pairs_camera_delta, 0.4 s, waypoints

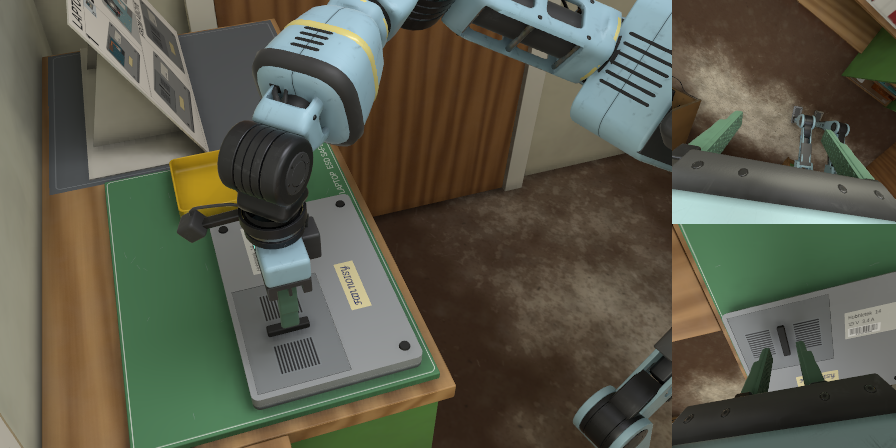R -59 92 816, 4 72 69, -29 -66 70, 34. L 529 277 437, 2 72 70, -58 -56 59, 110. Base. Camera 716, -2 -72 -70

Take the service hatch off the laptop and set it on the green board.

R: position x=+0 y=+26 z=+24 rotation rx=-0.2 ry=-0.5 rz=-0.3 | L: position x=+0 y=+0 z=+0 | base forward=+0 left=+0 turn_left=+0.0
